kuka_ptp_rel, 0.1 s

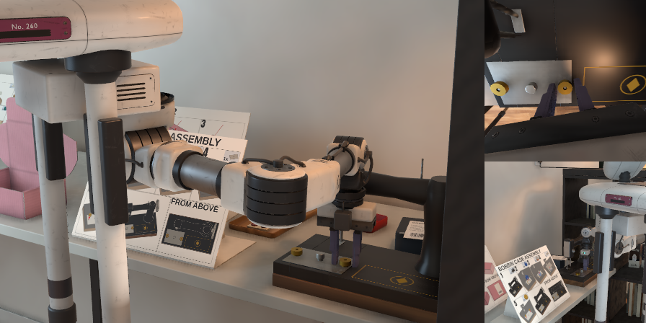R joints 85 90 -93 123 88 -87 1, 613 -159 922, 0 0 -100, 61 -79 0, 32. Torso joints 682. Base. Camera -306 -1258 1505, 50 82 -26, 85 -52 0

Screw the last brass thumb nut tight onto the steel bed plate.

PTP_REL {A1 0.12, A2 -0.34, A3 -0.19, A4 0.14, A5 -0.53, A6 0.12, A7 -11.81}
SET_torso({t1 2.4})
